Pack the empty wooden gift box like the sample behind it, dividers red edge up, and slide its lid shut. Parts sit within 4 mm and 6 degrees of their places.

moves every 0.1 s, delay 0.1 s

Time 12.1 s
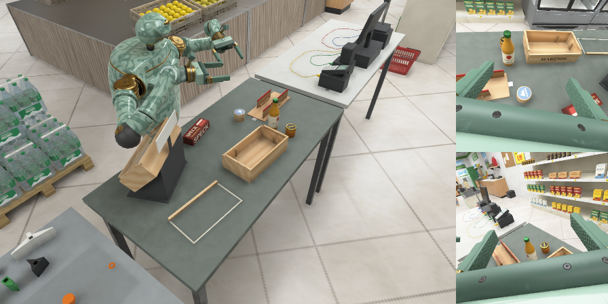C543 R497646534595509530530500405110e407675466 L506672611548551429416504446110e482688708

hold
R499497500 L499498500
R498492501e503500502 L499493500e496488504
R498486501e505498504 L498486500e493478507
R498480500e504493505 L497479501e492474506
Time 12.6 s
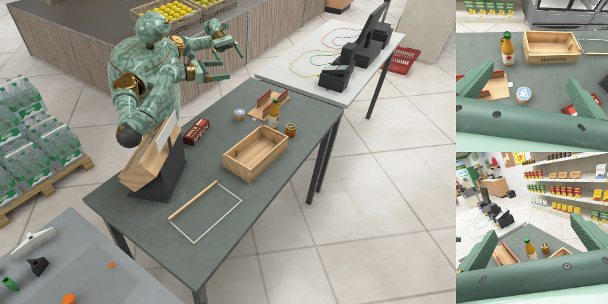C543 R497643534595509530530500405110e408675466 L506670611548551429416504446110e482686709

R498476501e504488506 L498475501e493473504
R499472500e504484506 L500472500500500499500e495470502
R500473500e503483505 L500473500e496472501
R500477500500500499500e501484504 L499477500e496476501
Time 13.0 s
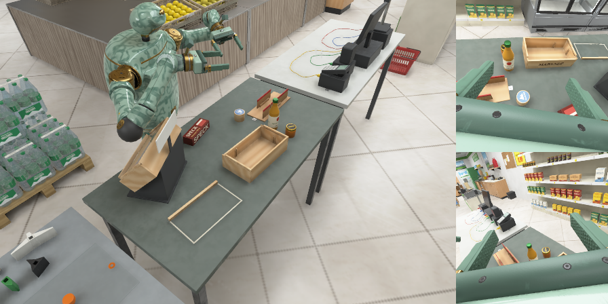C543 R497632534595509530530500405110e409670469 L506659611549550429416505446110e479674710

R500481500e500486504 L499481500e496480501
R500482500e499486504 L500482500e495481501
R500481500e499484504 L500481500e495479501
R499480500e499483504 L499480500e495478501
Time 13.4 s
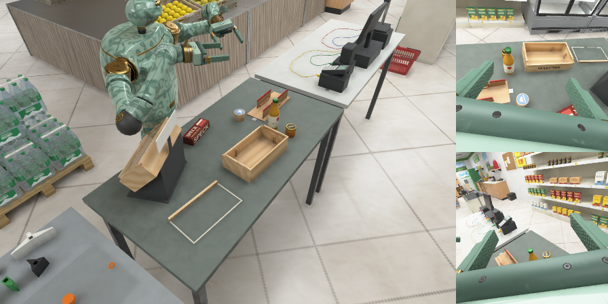C543 R497624534595508530530499405110e410663471 L506650611549550429416505446110e477664711

R499479500e500482504 L500478500e496477501
R500479500e501482504 L500479500e497478501
R501481500e501484504 L500481500e497480501
R500482500500500501500e501485504 L500481500e497480501
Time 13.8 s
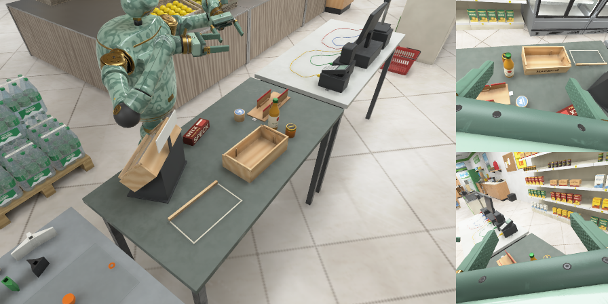C543 R497615534595508530530499405110e409655472 L506642611549550429416505446110e475654711

R500481500e501484504 L500481500500500501500e497480501
R500481500e500485504 L500481500e497479501
R500484500e499486504 L500484500e495480502
R500489500e499491503 L500489500e495484503
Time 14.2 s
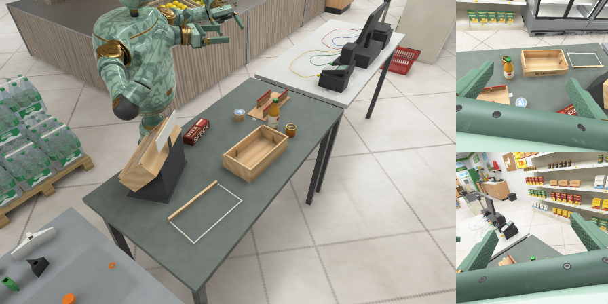C543 R497607534595509530530500405110e410649474 L506633611548551429416504446110e474645711

R500495500e500497502
Re501501501
hold
R500499500
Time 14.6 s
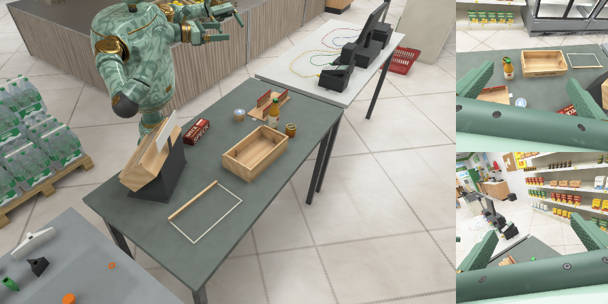C543 R497605534595509530530500405110e409647475 L506632611548551429416504446110e473641712

hold
hold
B502503500
B506509499
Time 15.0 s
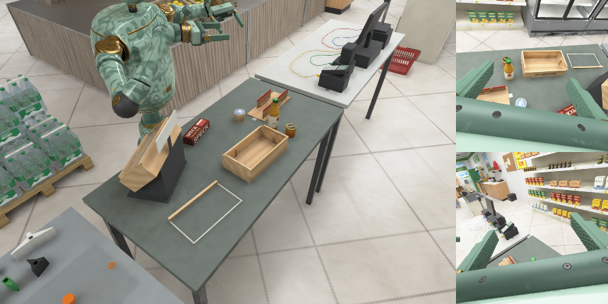C543 R497605534595509530530500405110e410647475 L506632611548551429416504446110e473641712

B510517498
B514524497
B518530496
B521535496
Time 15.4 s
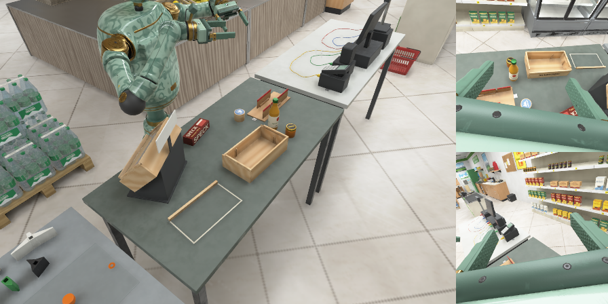C543 R504605539595509530530500405110e415647480 L513632616548551428416504446110e479641717

B524539495
B526543495
B527545494
B529547494
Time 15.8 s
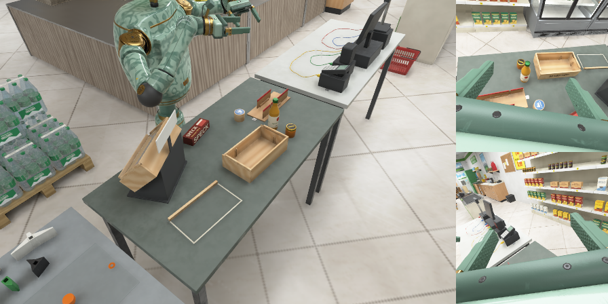C543 R519605551596509528528500404110e428647492 L529632628547551428415504448110e496641728

B529548494
B528547495
B527545495
B526542495
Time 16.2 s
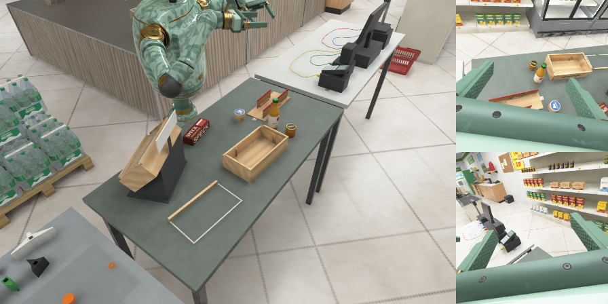C543 R537605564596509527527500404110e444647507 L548632641545551427414504449110e516641742

B523538495
B520533496
B516527497
B512521497
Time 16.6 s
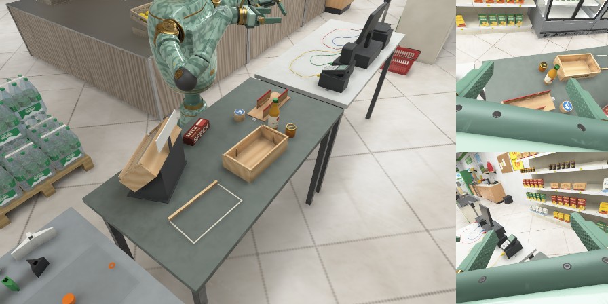C543 R550605574596509525525499403110e458647519 L563632651544551426413504450110e533641752

B508513498
B504506499
hold
hold
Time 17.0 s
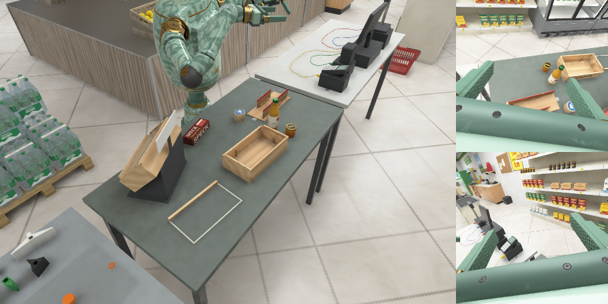C543 R555605577596509525525500403110e463647523 L568632654544551426413504451110e540641756

hold
hold
hold
hold
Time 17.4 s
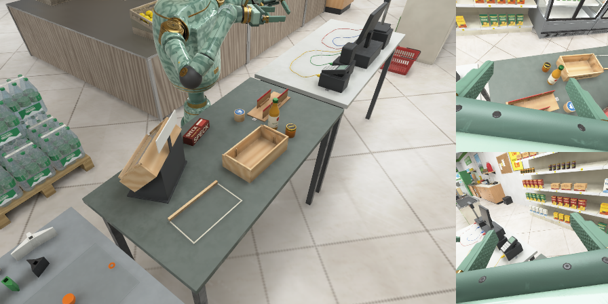C543 R554605577596509525525500403110e463647523 L567632654544551426413504451110e540641756

hold
hold
hold
R501506505499499502500
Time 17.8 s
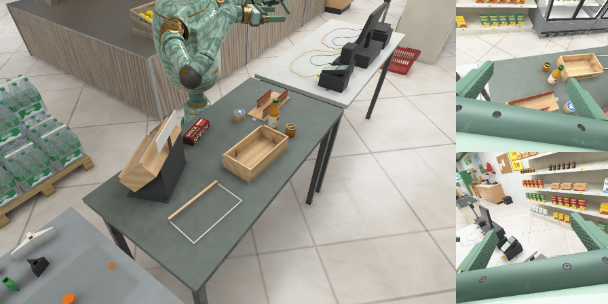C543 R554605577596509525525500403110e463647523 L567632654544551426413504451110e540641756

R502515509498497504500
R503528513497495508500
R504541516496493511500
R505550518496492513500
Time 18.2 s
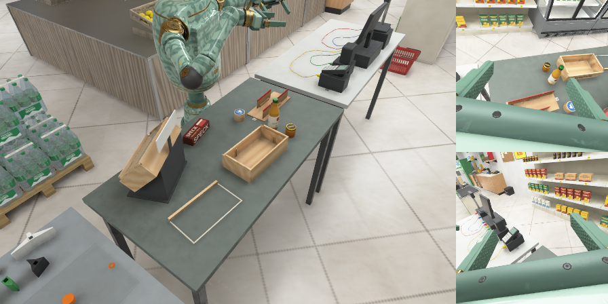C543 R555614581594518529530498405110e464648524 L567632654544551426413504451110e540641756

R505552518495492514500
R505552518494491515500
R504553518494491515460
R504552518493492514460
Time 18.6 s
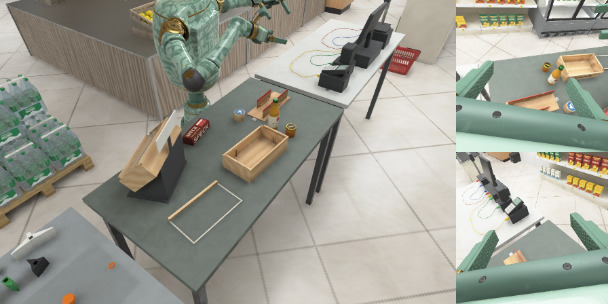C543 R558637589583540539543499410110e465651525 L567632654544551426413504451110e540641756

R504552517492492514460
R503549516492493513460
R503546514491494513462
R503543513489495513500
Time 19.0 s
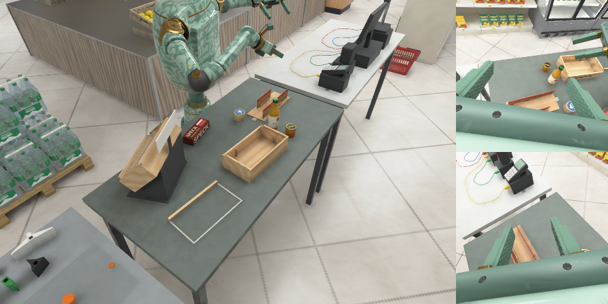C543 R559659596569560542553498415040e471654529 L567632654544551426413504451110e540641756

R502540511487497512500
R502536509486498511500
R502534508486499511500
R501533508486499511500
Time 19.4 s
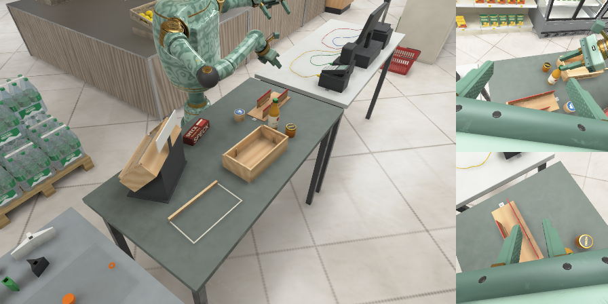C543 R561677601554578531558492419032e479652534 L567632654544551426413504451110e540641756

R501533508486499511500
R502535509488497510500
R503537511490495510500
R503540513494493509500
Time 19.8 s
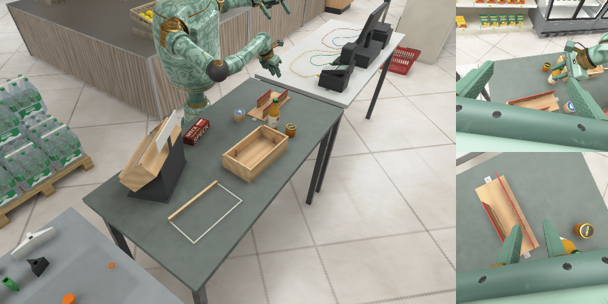C543 R562692605540590517562487423032e489650542 L567632654544551426413504451110e540641756

R503543514497491509500
R503546516500489509500
R503547518503489508500
R504546516503490506500
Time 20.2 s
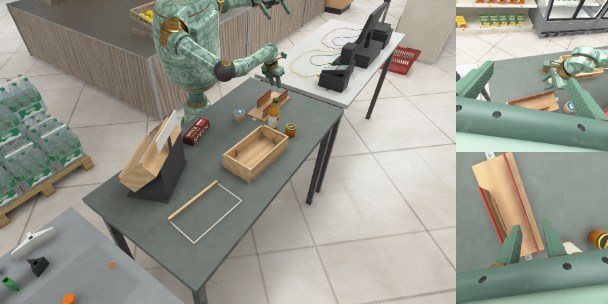C543 R563711612524595518574494433032e496655551 L567632654544551426413504451110e540641756

R504541513502492504500
R503530510502496502500
R503520506
R502509502
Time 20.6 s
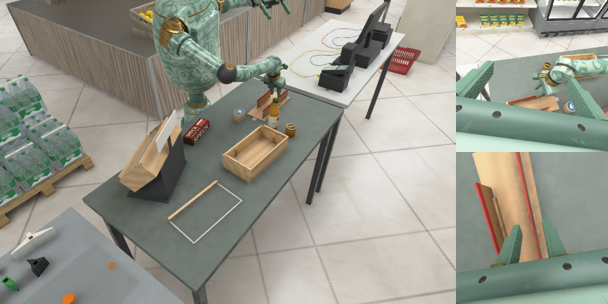C543 R565727617517596524580501441032e498663561 L567632654544551426413504451110e540641756

hold
hold
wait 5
R500502501
R500506502
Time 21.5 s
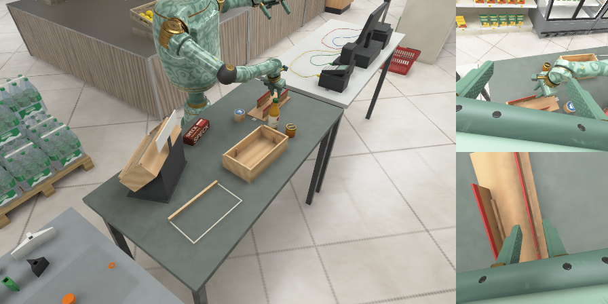C543 R565729617517596524580500440032e498665562 L567632654544551426413504451110e540641756

R501512503
R501516504
R501519505
R501518505500500500500
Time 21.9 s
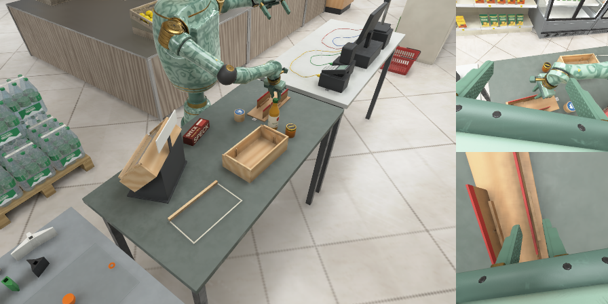C543 R566734618517596524580501440032e498667565 L567632654544551426413504451110e540641756

R501514504
R501508503
R500503501
hold
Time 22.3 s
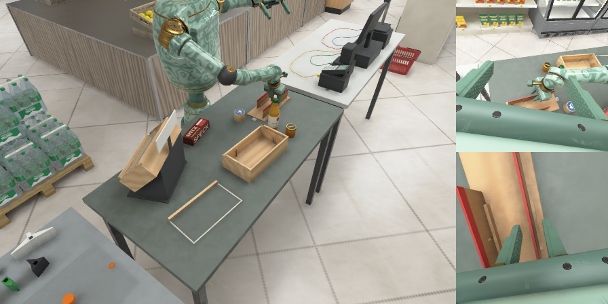C543 R566740620517596524580501440032e498670569 L567632654544551426413504451110e540641756

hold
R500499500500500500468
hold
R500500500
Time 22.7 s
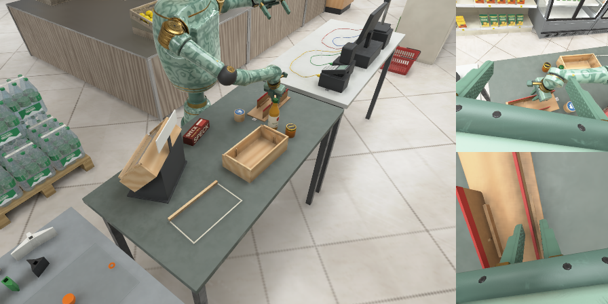C543 R566740620517596524580501440009e498670569 L567632654544551426413504451110e540641756

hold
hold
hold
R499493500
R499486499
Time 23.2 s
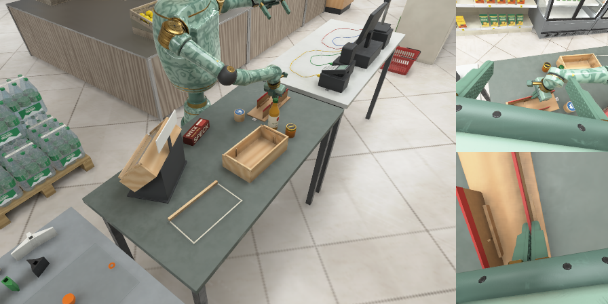C543 R566740620517596524580501440002e498670569 L567632654544551426413504451110e540641756

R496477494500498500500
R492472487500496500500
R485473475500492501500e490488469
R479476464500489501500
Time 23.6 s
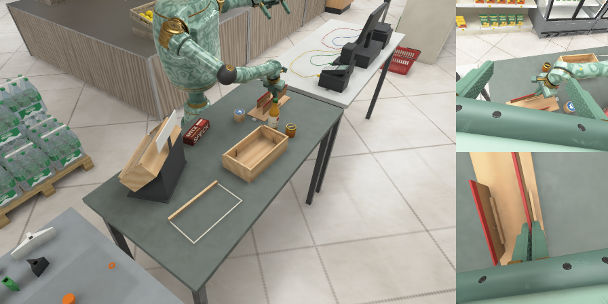C543 R564730616516596524583500444003e498665562 L567632654544551426413504451110e540641756

R477478458500487501500
R476478457500487501500
R475478458500487501500
R474478457500486501500
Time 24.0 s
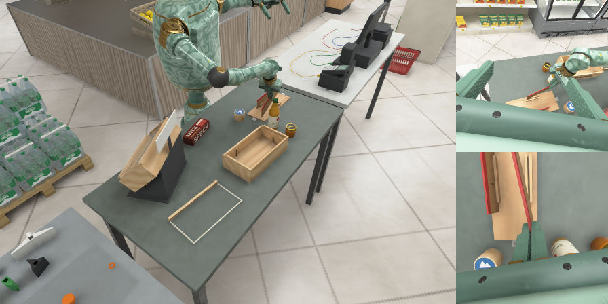C543 R554720598511596527592500460002e490659546 L567632654544551426413504451110e540641756

R475479457500486501500
R475479456500487501500
R475480457500488501500
R474481456500491501500
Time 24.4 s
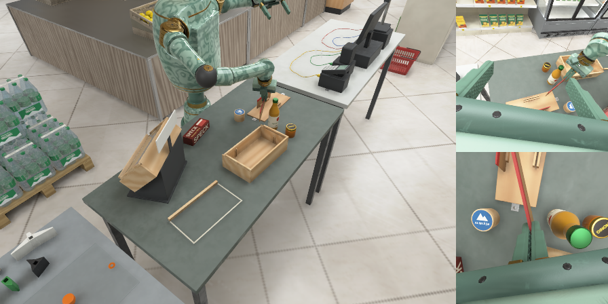C543 R544711580506596528598500479002e478651532 L567632654544551426413504451110e540641756

R474486456500499502500
R475492455501507502500
R484498452501512501500
R492503449501515500500
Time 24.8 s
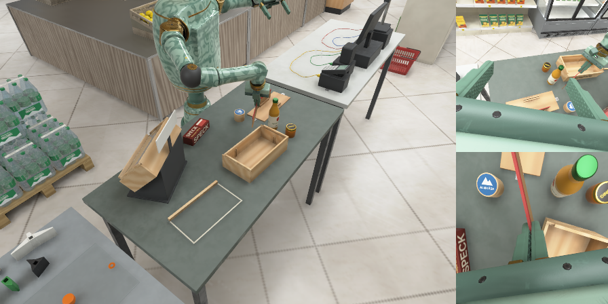C543 R533706560505596529597502477002e464645523 L567632654544551426413504451110e540641756

R498505448501516499500
R500505447501516498500
R501505446500516498500
R501505447500516498500
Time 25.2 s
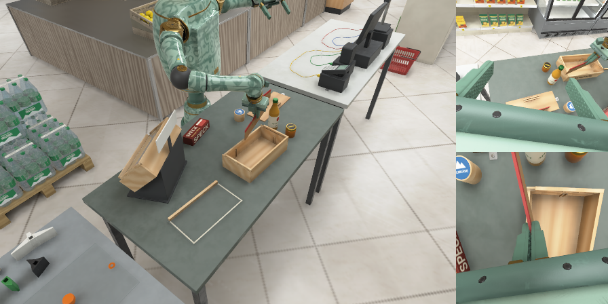C543 R533708537513595529589501454002e454645520 L567632654544551426413504451110e540641756

R500506448501516498500
R501507453501514498500
R500513469500509499500
R500517487499504500500
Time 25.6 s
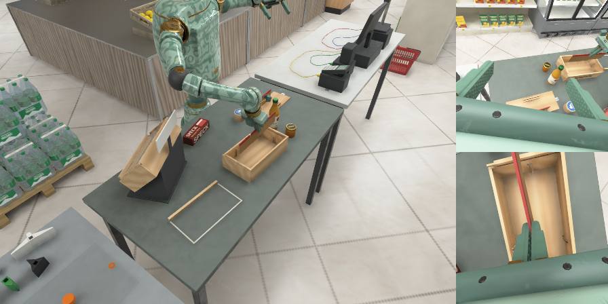C543 R533711516522594527577501436002e452646520 L567632654544551426413504451110e540641756

R500511497
R500504500
hold
hold
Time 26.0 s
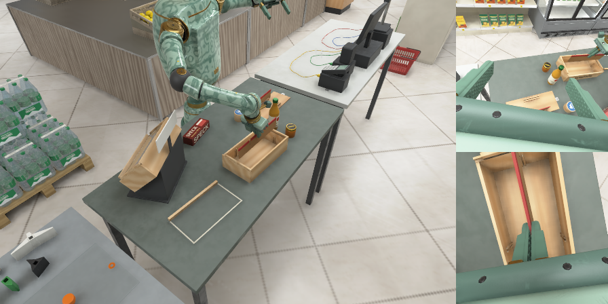C543 R533716514522594526576500435002e453648520 L567632654544551426413504451110e540641756

R501503502
R501508503501500500500
R500512502
R499514500
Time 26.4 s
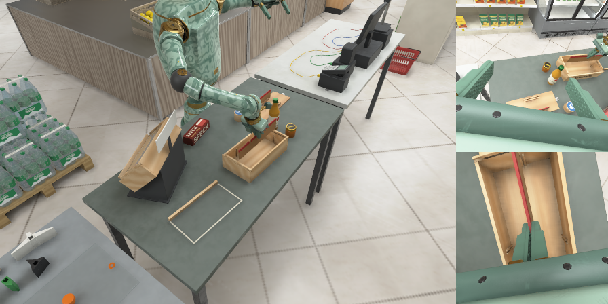C543 R534718515522594526576501435002e454649521 L567632654544551426413504451110e540641756

R499515499
R500514500499500500500
R500511501498500501500
R500508501
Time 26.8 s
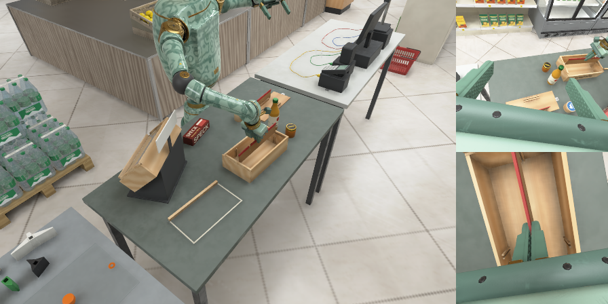C543 R534724515522594526576501435002e455652522 L567632654544551426413504451110e540641756

hold
R500501500
hold
hold
hold
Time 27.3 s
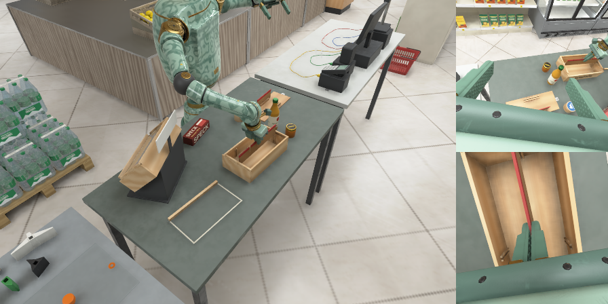C543 R534726515521594525576500435002e456653522 L567632654544551426413504451110e540641756

R499500500
R499502500
R499503500
R500503500
R500502500
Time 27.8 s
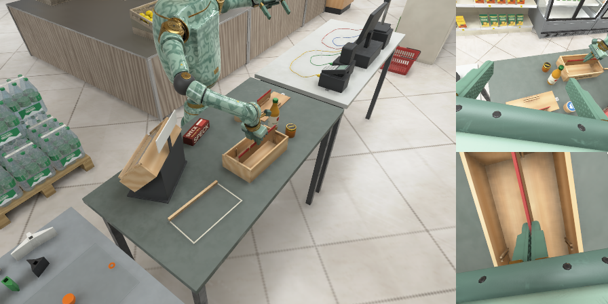C543 R534727515521594525576500435002e456653522 L567632654544551426413504451110e540641756

R500503500
R500505500
R500506500
R499506500
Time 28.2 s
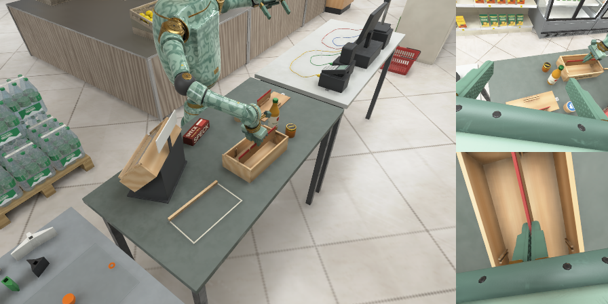C543 R534729515521594525576500435002e457654523 L567632654544551426413504451110e540641756

R499504500
hold
hold
hold
R500501501
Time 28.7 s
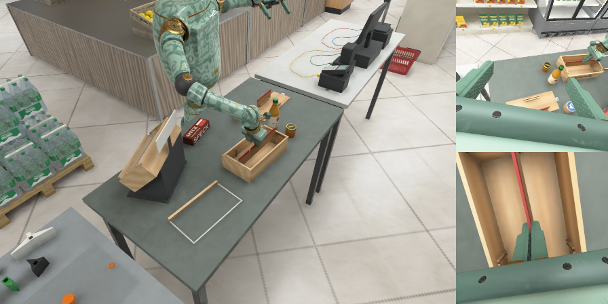C543 R534731515521594525576500435002e457655523 L567632654544551426413504451110e540641756

R500503501499500501500
R500506501
R500508501498500501500
R500511501
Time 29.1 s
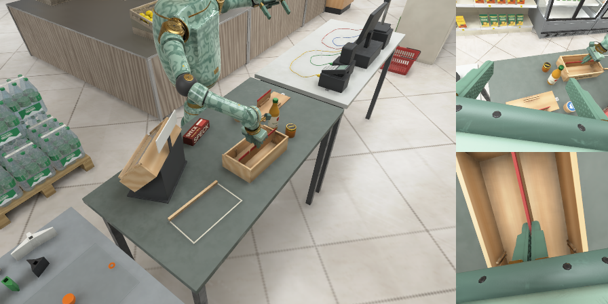C543 R534733515520595524576500435002e458656524 L567632654544551426413504451110e540641756

R500513501499500501500
R499514500
R499513500
R500509500
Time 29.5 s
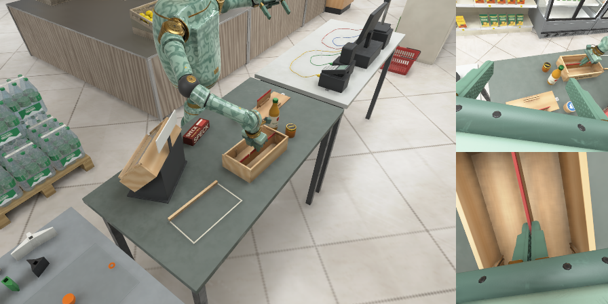C543 R534738515519596523576501434002e460658525 L567632654544551426413504451110e540641756

R500505500
R500502500
hold
hold
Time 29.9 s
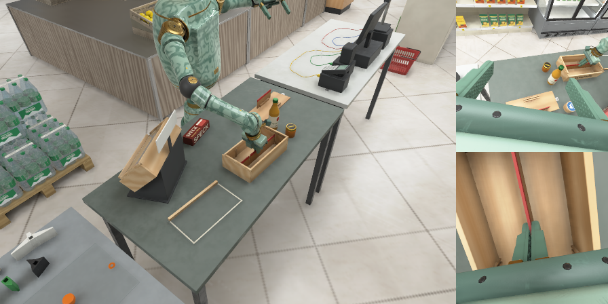C543 R534741515519595523575500434002e461660526 L567632654544551426413504451110e540641756

R499500500500500500512
hold
hold
hold
R500498500 L500501500
